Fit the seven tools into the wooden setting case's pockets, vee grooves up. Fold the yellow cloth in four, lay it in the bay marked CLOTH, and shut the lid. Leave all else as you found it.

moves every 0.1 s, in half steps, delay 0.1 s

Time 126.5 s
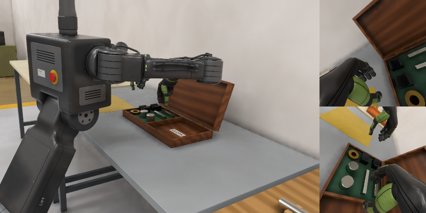C517 R507600595501600501472499596052t515513624i524580625m506580625r490540566l478539560e541544501 L473594640499600500430499429040t515481624i521426625m504426625r488425622l473423609e380553635

R513492502500538500500 Le502494501
R511492501500538500500
R513490502500538500500
R513494502499538502500
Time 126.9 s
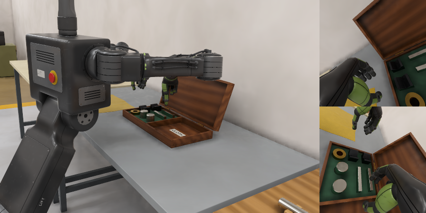C517 R510598595501600501500499600052t515513624i524580625m506580625r490540566l478539560e541541502 L474594640500600500430500428040t515481624i521426625m504426625r488425622l473423609e381552635

R513490502500538500500
R513490502500538500500
R513490502500538500500
R513492502500538500500
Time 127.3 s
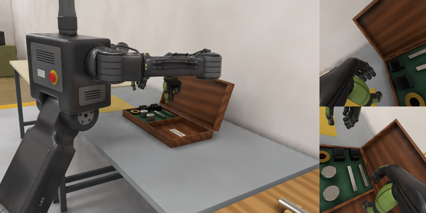C517 R513597596501600500529500596052t515513624i524580625m506580625r490540566l478539560e540541504 L474594640500600500430500429040t515481624i521426625m504426625r488425622l473423609e381552635

R513492502500538500500
R513492502500538500500
R511490501500536500500
R511492501500532500500
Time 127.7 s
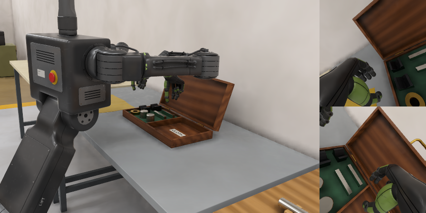C517 R516596597500600500555500584052t515513624i524580625m506580625r490540566l478539560e539541508 L474594640500600500430500429040t515481624i521426625m504426625r488425622l473423609e381552635

R507492499500524500500
R505496498500514500500
R503496499500506500500
hold
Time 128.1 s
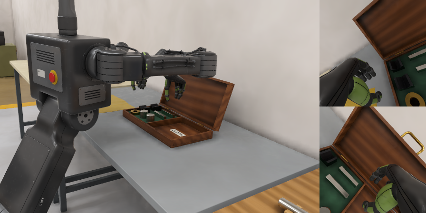C517 R518595597500600500570500572052t515513624i524580625m506580625r490540566l478539560e538541512 L474594640500600500430500429040t515481624i521426625m504426625r488425622l473423609e381552635

R499498497
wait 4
R496500498
hold
hold
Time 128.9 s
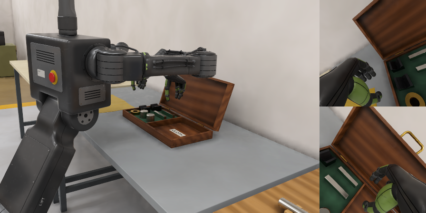C517 R518595597500600500570500572052t515513624i524580625m506580625r490540566l478539560e538541512 L474594640500600500430500429040t515481624i521426625m504426625r488425622l473423609e381552635

hold
B500502499
B498506498
B496513497
B493520495
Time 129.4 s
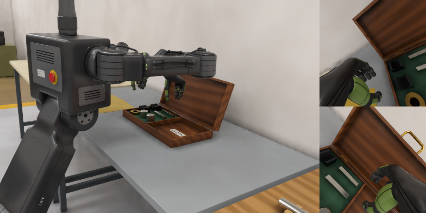C517 R517595598500600500570500572052t515513624i524580625m506580625r490540566l478539560e535541512 L473594641499600500430500429040t515481624i521426625m504426625r488425622l473423609e379552637

B491526492
B489533491
B488539490
B486544488
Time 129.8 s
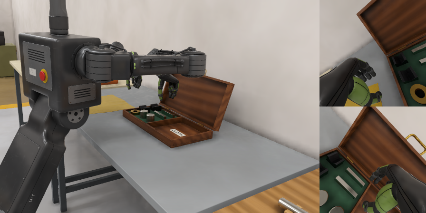C517 R509595600500600500571500570052t515513624i524580625m506580625r490540566l478539560e526541514 L466594644500600500428500430040t515481624i521426625m504426625r488425622l473423609e372552641

B485548486
B484552485
B482556484
B481560483
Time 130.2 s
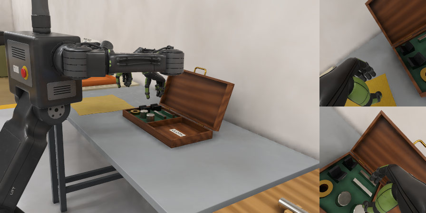C517 R493595605500600500574500567052t515513624i524580625m506580625r490540566l478539560e507541519 L451594651500600500426500433040t515481624i521426625m504426625r488425622l473423609e358552652

B481562483
B480564482
B480564482
B480565482
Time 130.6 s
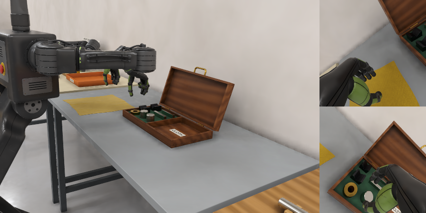C517 R469595614500600500578500563052t515513624i524580625m506580625r490540566l478539560e475541528 L431594662500600500422500438040t515481624i521426625m504426625r488425622l473423609e335552671

B480564482
B480563482
B481560483
B482557484
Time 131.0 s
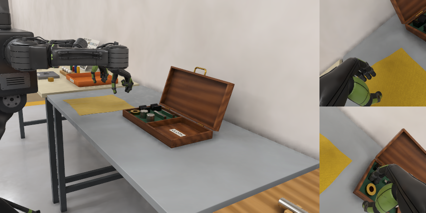C517 R451595623500600500581500559052t515513624i524580625m506580625r490540566l478539560e456541535 L415594673500600500419500441040t515481624i521426625m504426625r488425622l473423609e322552683

R502498496 B483554485
B484551486
B486546487
B488540488
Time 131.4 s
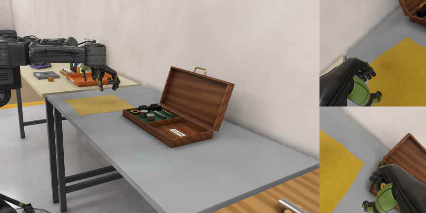C517 R433595632500600500583500555052t515513624i524580625m506580625r490540566l478539560e434541544 L399594683500600500416500445040t515481624i521426625m504426625r488425622l473423609e308553698

B489535490
B491529492
B493522494
B495515496
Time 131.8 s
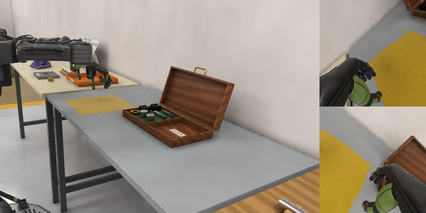C517 R422595638500600500585500552052t515513624i524580625m506580625r490540566l478539560e420541550 L390594691500600500415500448040t515481624i521426625m504426625r488425622l473423609e299553708

B497509498
hold
hold
hold
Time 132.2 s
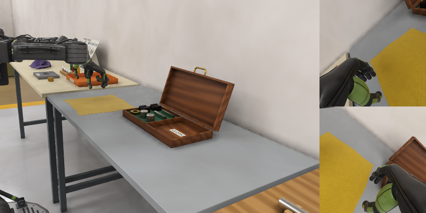C517 R419595640500600500586500552052t515513624i524580625m506580625r490540566l478539560e417541552 L387594693500600500414500449040t515481624i521426625m504426625r488425622l473423609e296552711

hold
hold
hold
Rt500499501i500502501m500501501
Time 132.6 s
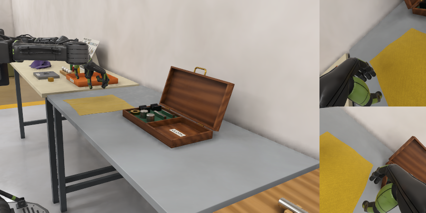C517 R419595640500600500586500552052t515513624i524580625m506580625r490540566l478539560e417541552 L387594693500600500414500449040t515481624i521426625m504426625r488425622l473423609e296552711

Rt500492501i499510501m500506501r500498509l500500502
Rt500483500i498519500m499515501r499503531l502497519
Rt500478499i498520499m498521500r497539553l498517543
Rt500482498i498512499m498519499r498558546l494553544
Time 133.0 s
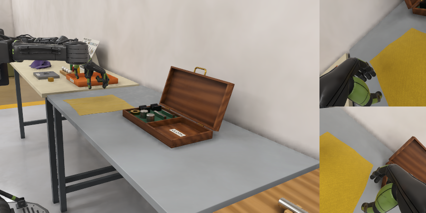C517 R419595640500600500586500552068t515505625i523591627m506587626r490538578l479538565e417541552 L387594693500600500414500449040t515481624i521426625m504426625r488425622l473423609e296552711

R499498497i499507498m499512499r499561522l490563523
Rr500531503l495543502
Ri500503499r500515498l500517494
Rt500503501i500499500m500497500r500500499l501497501
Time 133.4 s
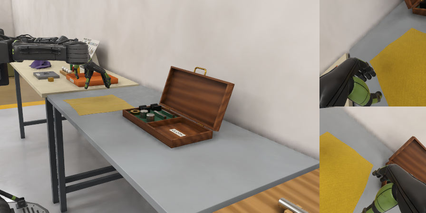C517 R419595640500600500586500552096t515488623i521602625m504606626r488601623l471596607e417541552 L387594693500600500414500449040t515481624i521426625m504426625r488425622l473423609e296552711

R502506501t500515502i500490500m500488500r500491499l501492503 L502506501
R505516503t500516501l500490504 L507516504
R508524506i500492499m500489500r500489500l500483502 L510524507
R510526507t500508499i500492499m500489500r500488500 L510526507
